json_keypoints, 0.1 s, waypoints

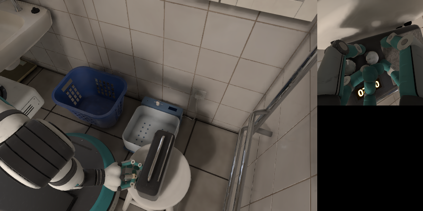R 127 -443 511, 48 -76 -44, 45 -22 87, 37, tips 0 -28 146, 43 -14 147, 17 23 146, 13 -18 90, 15 5 117. Camera -61 -602 1376, 51 21 -83, 38 -93 0
{"arm": {"points": [69.0, -351.5, 563.4, 114.1, -436.6, 486.4, 139.5, -448.8, 535.7], "thumb": [0.0, -28.3, 146.5], "index": [42.9, -14.0, 146.8], "middle": [17.1, 23.4, 146.5], "ring": [12.8, -17.9, 90.4], "little": [14.6, 4.9, 116.6]}}

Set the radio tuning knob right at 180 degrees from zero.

{"arm": {"points": [68.5, -337.7, 568.2, 106.5, -423.0, 487.7, 136.6, -434.5, 533.9], "thumb": [0.0, -28.6, 146.3], "index": [42.2, -13.6, 146.4], "middle": [16.5, 23.4, 145.7], "ring": [11.7, -16.9, 94.0], "little": [17.3, 6.0, 112.7]}}
